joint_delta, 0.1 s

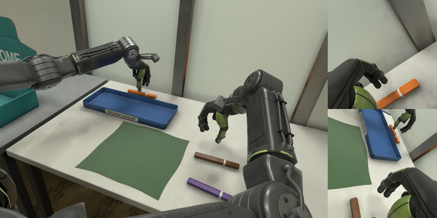R joints 72 26 -56 66 88 -77 -41, 594 -104 94, 0 0 -100, 29 96 0, 46, tips 15 17 124, 24 78 125, 6 77 125, -10 40 66, -21 39 60. L joints 69 26 -48 50 31 -71 40, 708 323 53, 0 0 -100, -91 -42 0, 46, tips 15 -16 124, 24 -77 125, 6 -77 125, -10 -40 66, -21 -39 60. Torso joints 342. Base. Camera 86 -354 499, 64 56 -52, 68 -73 6

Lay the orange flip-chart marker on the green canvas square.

R500500500500500500500501t500500500i500500500m500500500r500500500l500500500 L496499500495499507499500t500500500i500500500m501500500r500500500l500500500 B500500500
